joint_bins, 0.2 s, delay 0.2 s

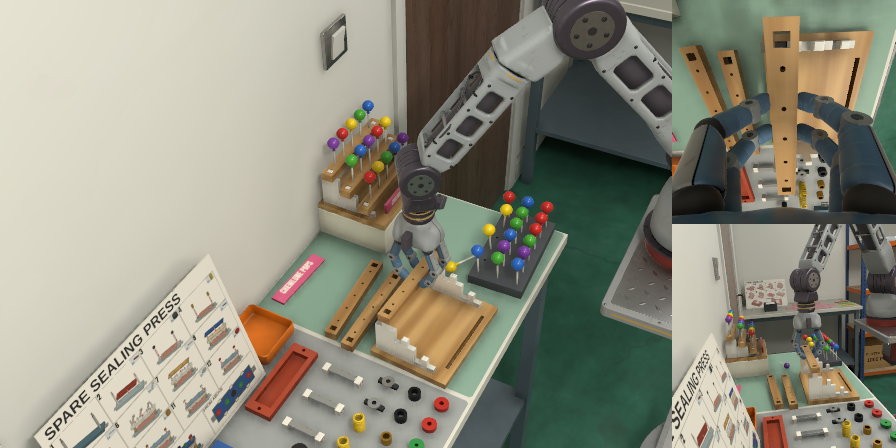R joints -34 34 110 0 36 -143, 688 293 120, -1 0 -100, -100 6 1, 21, tips 19 -18 146, 18 19 146, -18 19 146, -18 -18 146. Torso joints 463. Base. Camera 158 1352 1350, 41 -61 -68, -86 -51 -7

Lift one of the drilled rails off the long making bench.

128 128 128 128 128 128 61 128 124 128 128 131 128 128 131 128 128 124 128 128 128 128 128
